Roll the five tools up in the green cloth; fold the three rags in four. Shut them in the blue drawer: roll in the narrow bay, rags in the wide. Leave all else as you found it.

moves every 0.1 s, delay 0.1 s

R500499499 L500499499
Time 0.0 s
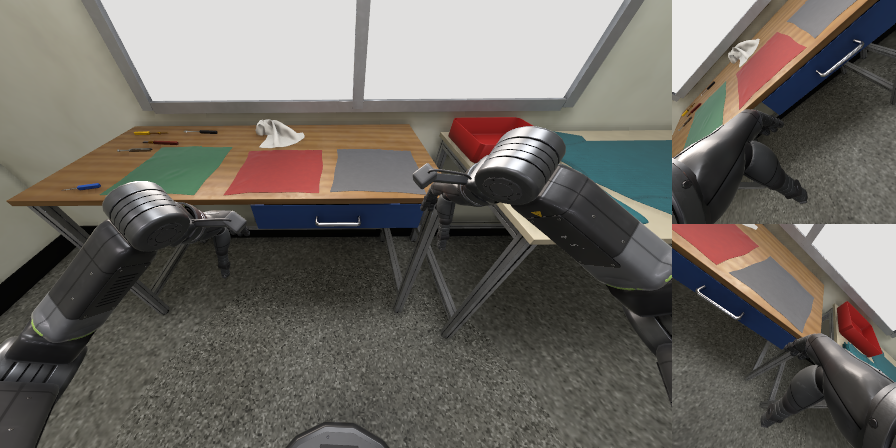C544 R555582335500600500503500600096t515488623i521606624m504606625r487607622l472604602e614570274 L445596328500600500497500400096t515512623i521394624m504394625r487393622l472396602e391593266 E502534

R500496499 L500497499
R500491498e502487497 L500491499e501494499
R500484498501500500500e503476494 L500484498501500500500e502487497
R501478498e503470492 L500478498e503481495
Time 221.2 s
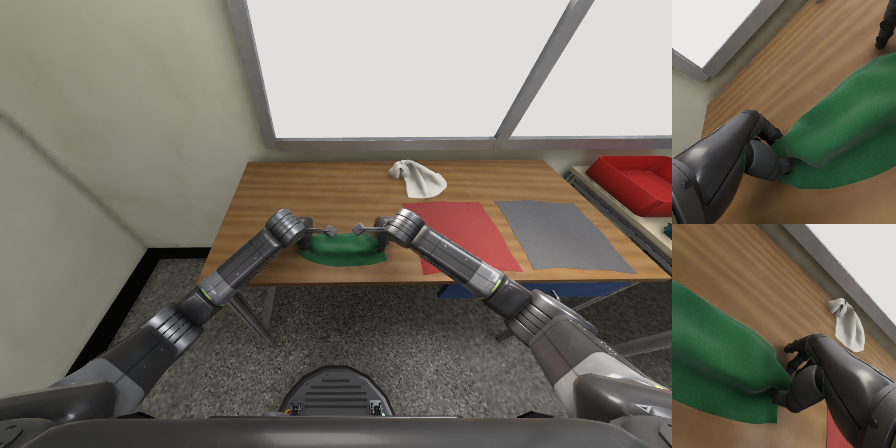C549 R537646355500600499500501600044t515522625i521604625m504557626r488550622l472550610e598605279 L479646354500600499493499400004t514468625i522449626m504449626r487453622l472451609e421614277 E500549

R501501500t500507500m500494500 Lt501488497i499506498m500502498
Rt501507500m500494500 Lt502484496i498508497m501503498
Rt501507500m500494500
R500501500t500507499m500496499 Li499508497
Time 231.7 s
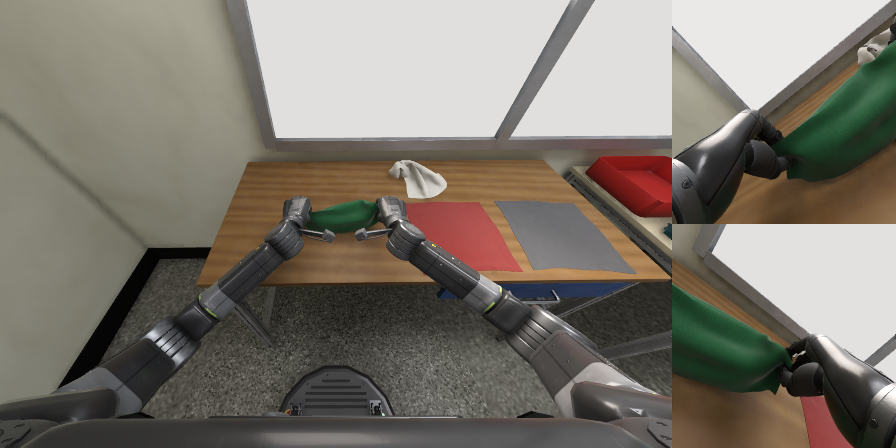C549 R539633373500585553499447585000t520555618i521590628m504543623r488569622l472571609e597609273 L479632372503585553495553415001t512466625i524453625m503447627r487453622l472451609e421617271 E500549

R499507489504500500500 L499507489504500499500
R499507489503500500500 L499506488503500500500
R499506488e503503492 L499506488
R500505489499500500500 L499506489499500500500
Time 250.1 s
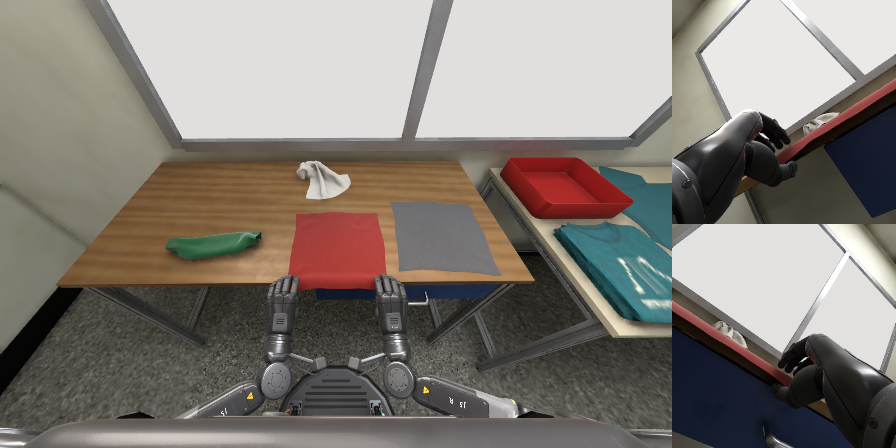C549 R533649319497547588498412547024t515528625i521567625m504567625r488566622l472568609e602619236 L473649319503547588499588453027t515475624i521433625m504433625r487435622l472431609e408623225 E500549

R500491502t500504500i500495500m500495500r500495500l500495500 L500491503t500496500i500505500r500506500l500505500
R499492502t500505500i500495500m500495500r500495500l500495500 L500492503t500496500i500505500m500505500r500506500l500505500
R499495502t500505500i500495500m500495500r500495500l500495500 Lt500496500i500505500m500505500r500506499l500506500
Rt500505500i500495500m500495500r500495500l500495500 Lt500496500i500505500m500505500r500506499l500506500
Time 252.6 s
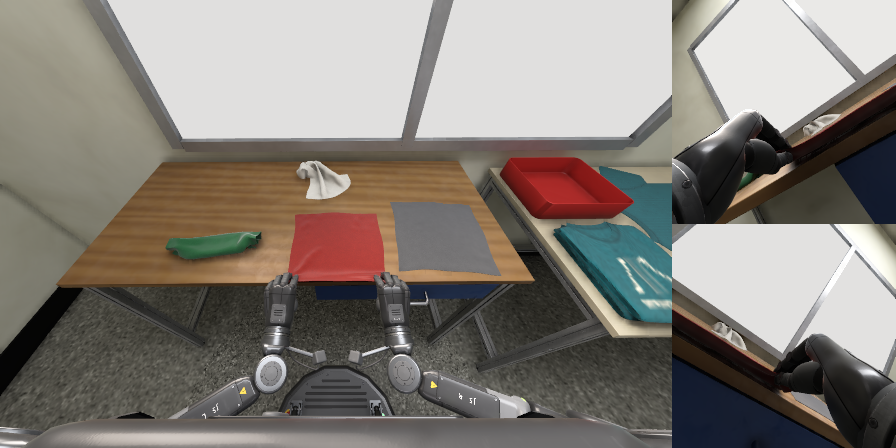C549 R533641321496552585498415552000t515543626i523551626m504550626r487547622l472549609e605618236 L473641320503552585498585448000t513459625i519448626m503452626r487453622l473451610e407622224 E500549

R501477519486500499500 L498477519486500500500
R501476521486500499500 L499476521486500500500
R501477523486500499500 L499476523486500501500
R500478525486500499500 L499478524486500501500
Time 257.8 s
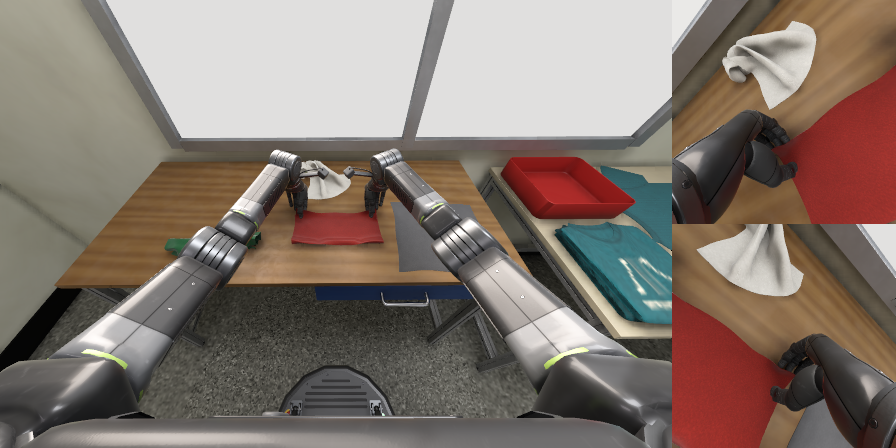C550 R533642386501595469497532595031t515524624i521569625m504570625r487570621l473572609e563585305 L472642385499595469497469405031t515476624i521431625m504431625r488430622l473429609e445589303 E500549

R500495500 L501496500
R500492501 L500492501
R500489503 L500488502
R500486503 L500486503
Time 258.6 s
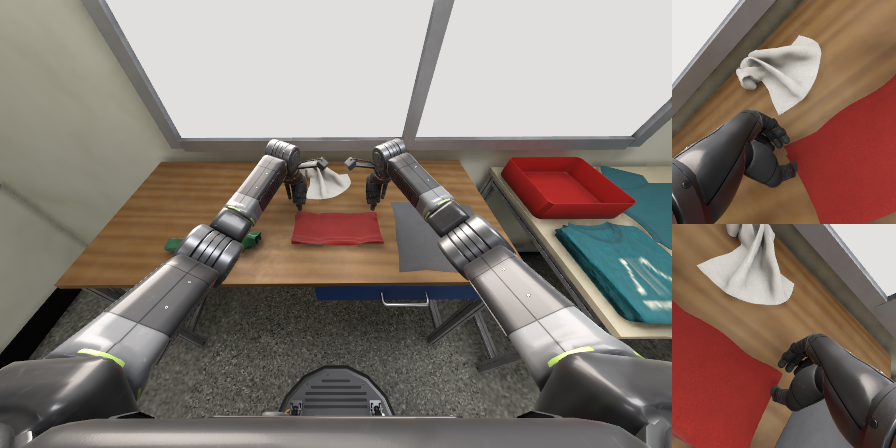C550 R533633387501596473497527596031t515524624i521569625m504570625r487570621l473572609e566584305 L472633386499596473497473404031t515476624i521431625m504430625r488430622l473429609e443588303 E500549

R503485483511500501500e530515485 L496485484511500500500e476519485
R503488486509499500500 L497488486509500500500
R502492489507499500500 L497491490506500500500
R501495492504500501500 L498495493504500499500
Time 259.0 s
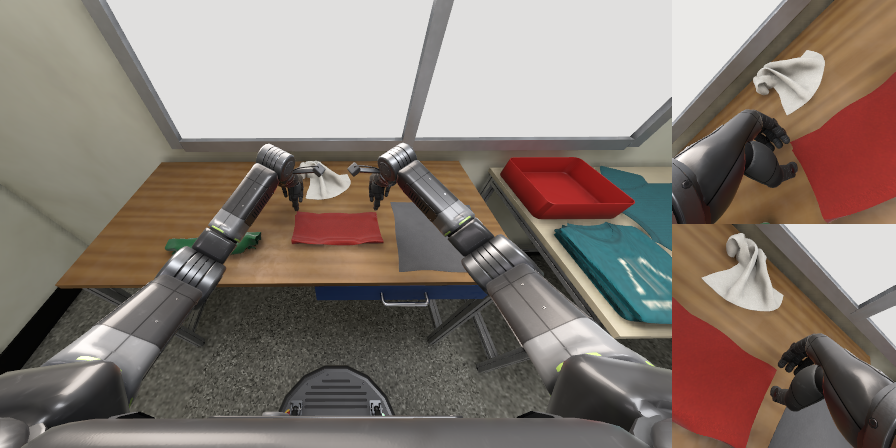C549 R535627382501599489496511599031t515524624i521569625m504570625r487570621l473572609e579591300 L471627381499599488497488401031t515476624i521431625m504430625r488430622l473429609e433597298 E500549

R501496496502500501500 L499496496
L500498497501500500500
hold
hold
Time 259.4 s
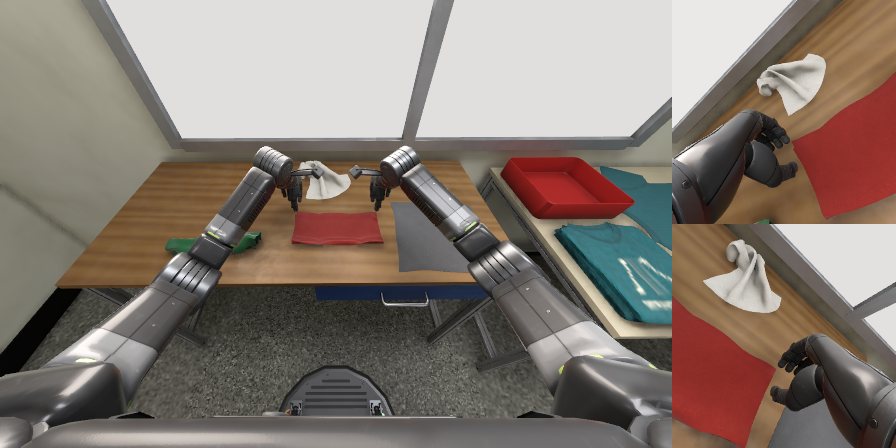C549 R535626381500600492496508600031t515524624i521569625m504570625r487570621l473572609e582592297 L470626380499600491497491400031t515476624i521431625m504430625r488430622l473429609e430599295 E500549

hold
hold
hold
R500499500
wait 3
R500499498500498500500t500495500i500505500m500505500r500505500l500505500 L501499499t500506500i500494500m500494500r500494500l500493500
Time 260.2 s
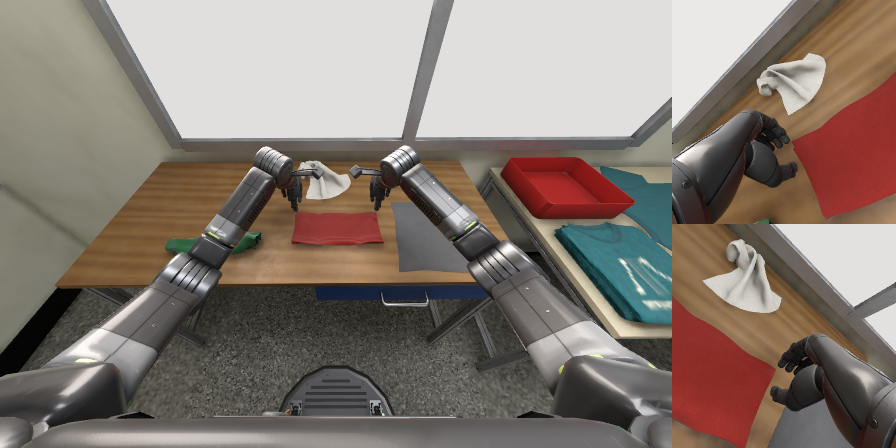C549 R535626381500600491496509600031t515524624i521569625m504570625r487570621l473572609e581592298 L470626380499600491497491400031t515476624i521431625m504430625r488430622l473429609e430599295 E500549

R500500498500495500500 L502500498500499500500t500511500i500488500m500488500r500489500l500489500
R501501497500492500500t500496500 L504501497t500516500i500484500m500484500r500484500l500484500
R501501497500489500500m500501500 L506502497501498500500t500517500i500483500m500483500r500485500l500486499
R501501496501486500500 L507503496502498500500t500515500i500486500m500486500r500486500l500490498
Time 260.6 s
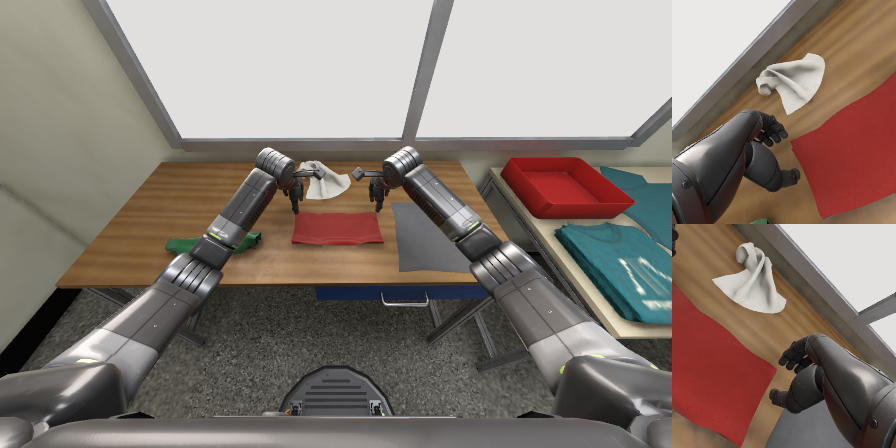C549 R535627380501600491487509599040t515519624i521574625m504575625r487575621l473577609e583592297 L471627380500600491498491400057t515489624i521417625m504417625r488416622l472414609e431599295 E500549

R501501496501484500500 L507504495502498500500t500509500m500492500
R501502495500482500500 L508504495501498500500l500497499
R500502495500482500500 L508504495501498500500
R501502496500482500500 L508504495501498500500
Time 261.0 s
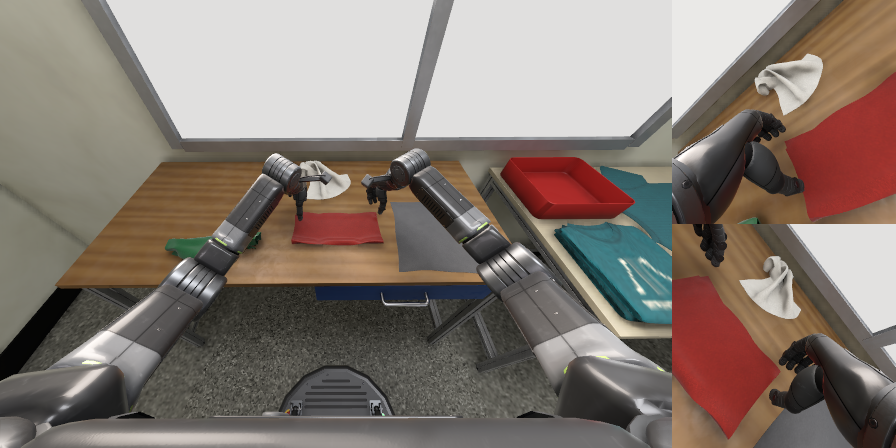C549 R536628379503600492463508593040t515519624i521574625m504575625r487575621l473577609e585592296 L475629378500600493501493400080t515501624i521406625m504406625r488405622l472406607e432601294 E500549

R501502496500482500500 L507504496502498500500l500499499
R500502495500483500500 L508503496502498500500
R500502495500483500500 L508504495501497500500l500499500
R501501495500483500500 L508504495501497500500l501501501
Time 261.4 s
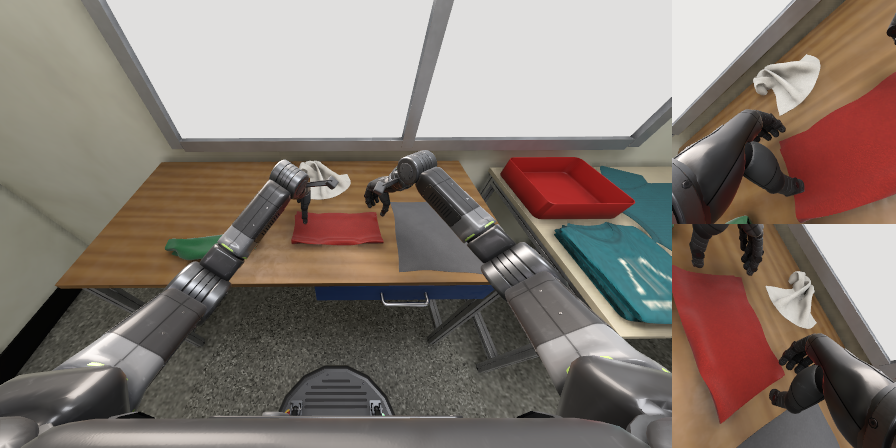C549 R536630377506600493438509578040t515519624i521574625m504575625r487575621l473577609e587591296 L479631377500600496505496400080t515501624i521406625m504406625r488405622l472405606e435604292 E500549

R501502496500483500500 L507503495501498500500l501502501
R500502496500482500500 L508503495501498500500l500499500
R500502495500482500500 L508504495502498500500
R500502495500482500500 L508504495502498500500
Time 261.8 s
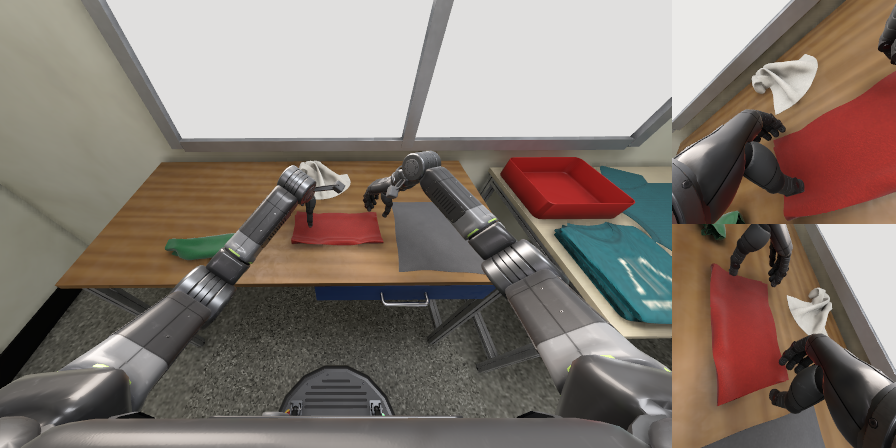C549 R536631376507600495422509562040t515519624i521574625m504575625r487575621l473577609e587591297 L482633375500600497508497400080t515501624i521406625m504406625r488405622l472405607e436605292 E500549

R500502495500482500500 L507504495501498500500
R501502495500483500500 L507504496501498500500l500499500
R501502495500483500500 L507505496502497500500
R501503496500482500500 L507506496
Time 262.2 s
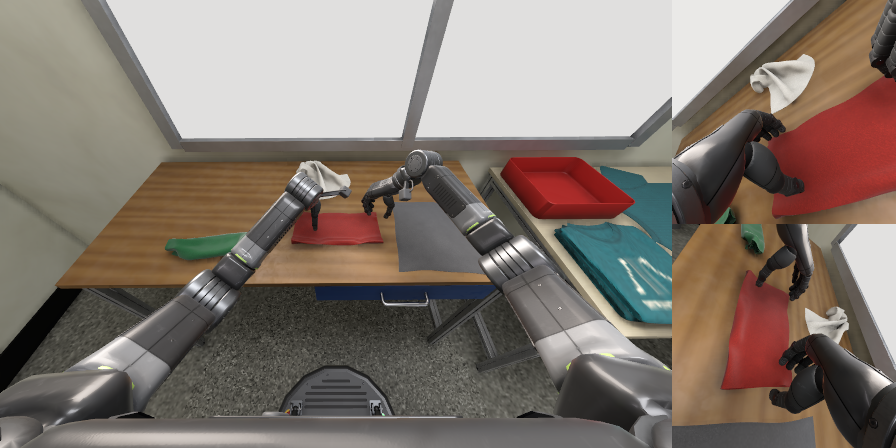C549 R537633374508600497408509539040t515519624i521574625m504575625r487575621l473577609e585589298 L485635374500600499512499401080t515501624i521406625m504406625r488405622l472405607e439607290 E500549

R500503496500482500500 L505506496501498500500
R500502496500483500500 L503508497
R500503496500483500500 L502508498
R500507496500486500500 L500509498
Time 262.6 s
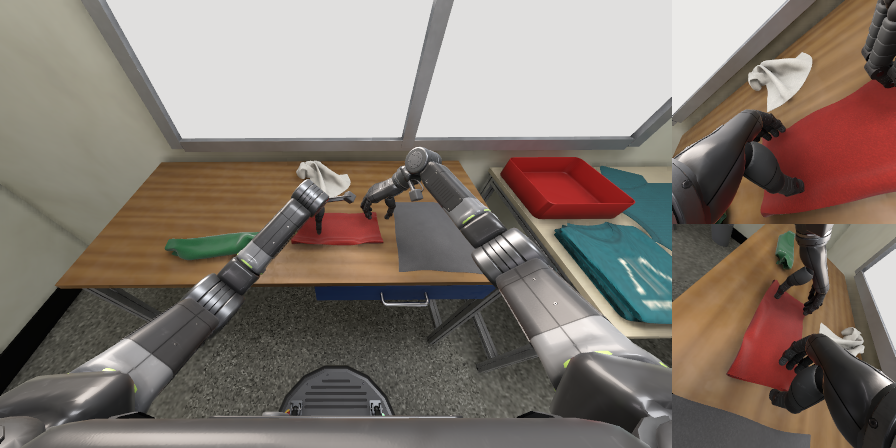C549 R537634373508600499401508514040t515519624i521574625m504575625r487575621l473577609e582587301 L487639373500600501514501401080t515501624i521406625m504406625r488405622l472404607e440609289 E500549

R500511496500490499500 L500509499
R500514496500494499500 L499508499
R500515497 L500506499
R500513499 L499504499
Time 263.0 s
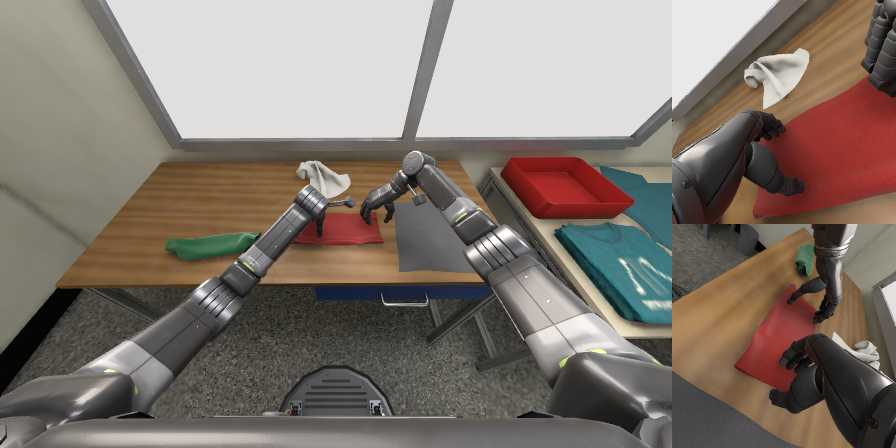C549 R537640372509600500400509500040t515519624i521574625m504575625r487575621l473577609e578586302 L487643373500600500514501401080t515501624i521406625m504406625r488405622l472404607e441610288 E500549

R500509499 L500502499
R500504499
hold
R499499499
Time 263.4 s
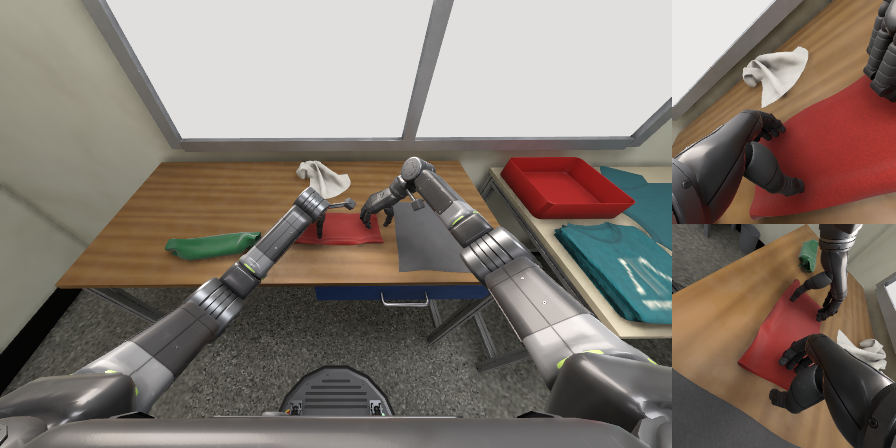C549 R538643372509600500400509500040t515519624i521574625m504575625r487575621l473577609e577588302 L487644373500600501514501401080t515501624i521406625m504406625r488405622l472404607e441610287 E500549

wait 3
L499499499
R500500498 L499500499
R500501498 L499501499
R500501499 L500501499
R499501499 L500501499
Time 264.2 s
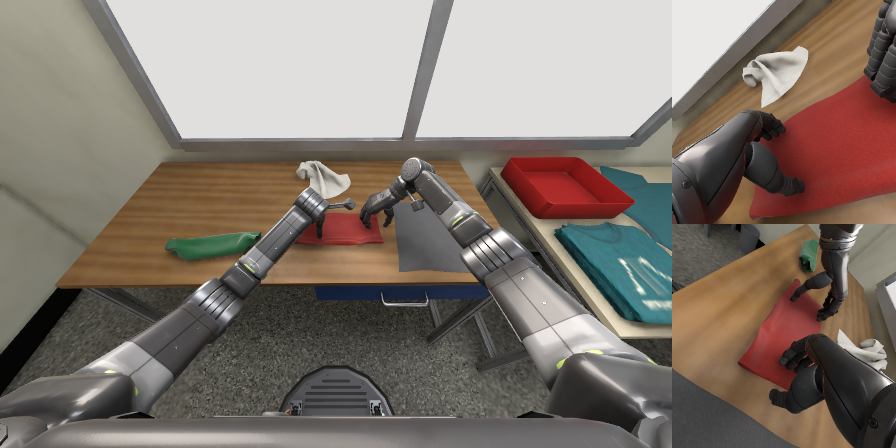C549 R538644372509600500400509500040t515519624i521574625m504575625r487575621l473577609e577588302 L487644373500600501514501401080t515501624i521406625m504406625r488405622l472404607e441610287 E500549

R499500499
R500501499 L499501499
R500501499
R500501499 L499501499
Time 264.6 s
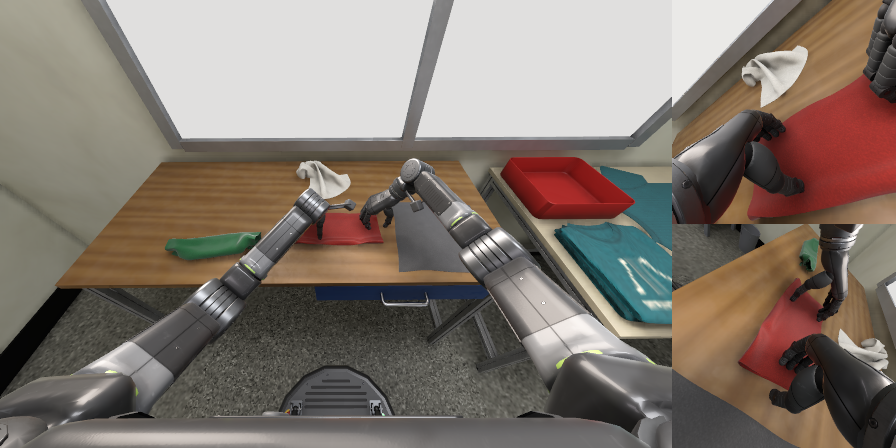C549 R538645372509600500400509500040t515519624i521574625m504575625r487575621l473577609e577588302 L487645373500600501514501401080t515501624i521406625m504406625r488405622l472404607e441610287 E500549

R500501499
R500501499 L500501499
Ri500501500
hold
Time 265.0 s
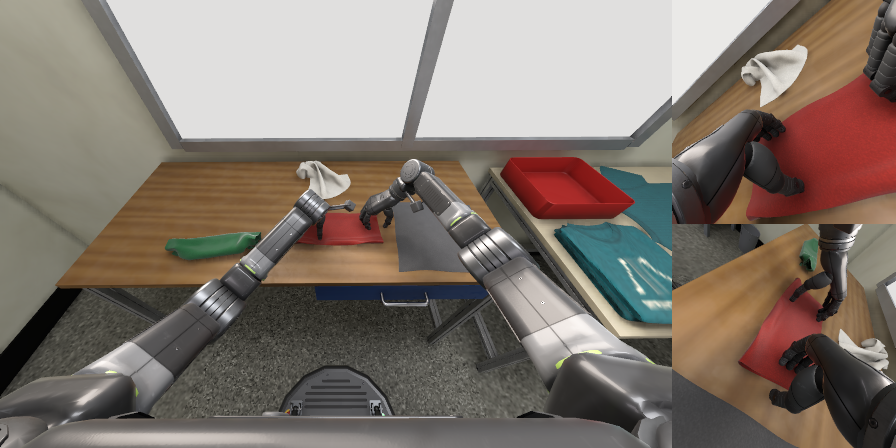C549 R538645373509600500400509500040t515519624i521574625m504574625r487575621l473577609e576588302 L487646373500600501514501401080t515501624i521406625m504406625r488405622l472404607e441610287 E500549

hold
R500501497500501500500 L499500500500501500500
R500501495500503500500 L500500500500503500500
R500501492500505500500 L500500500500505500500
R500501489500506499500 L500500500500507500500
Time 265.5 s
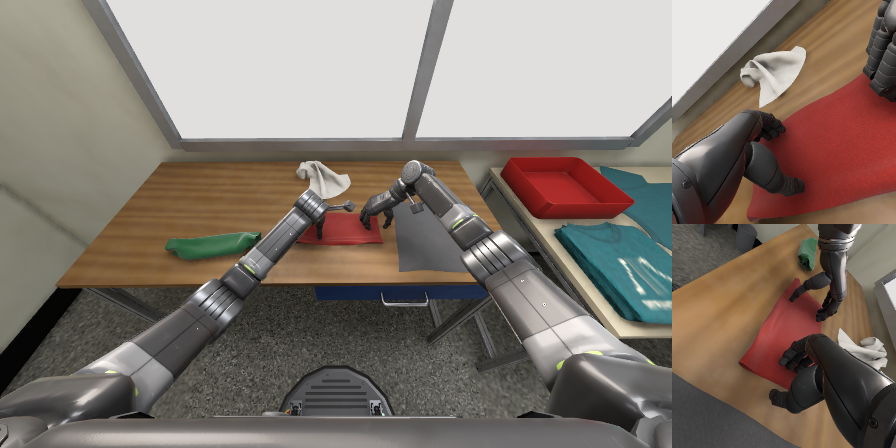C549 R537645371508600500400508504040t515519624i521574625m504574625r487575621l473577609e579590300 L487646373500600501510501401080t515501624i521406625m504406625r488405622l472404607e441610287 E500549

R500501486500508499500i501502501 L500500501500509500500m500499500
R499501483500510500500 L500501502500511499500
R499502481500512500500 L501500502499512499500m500499501
R498502480499512499500 L501500502499512500500t499499500
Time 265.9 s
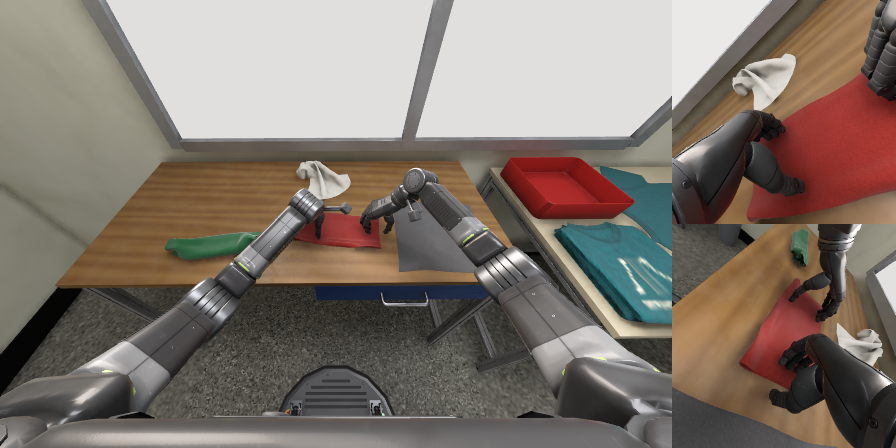C549 R537645365508600500402508518040t515519624i521574626m504574625r487575621l473577609e587596293 L488646374500600501495501400081t515501624i521406625m504406625r488405622l472404607e438609288 E500549

R497502481499512499500 L502501502500513500500
R496502481499512500500 L502501502500513500500
R496502480499512500500 L502501502500512500500m500499500
R496502481500512499500 L502501501500512500500
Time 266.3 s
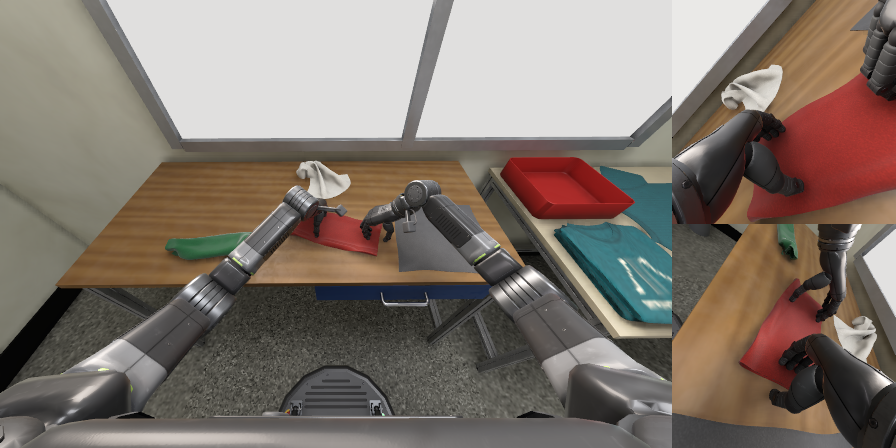C549 R536645359508600498406508533040t515519624i521574626m504574625r487575621l473577609e592599288 L489646376500600501479501402080t515501624i521406625m504406626r488405622l472404607e436608289 E500549

R495501481500512499500i500501500 L503501501499513499500
R493501481499512500500 L503501501499513499500
R493501482499512500500 L503501501499513500500m501499500
R493501482499512499500 L504501501500513500500t501500500
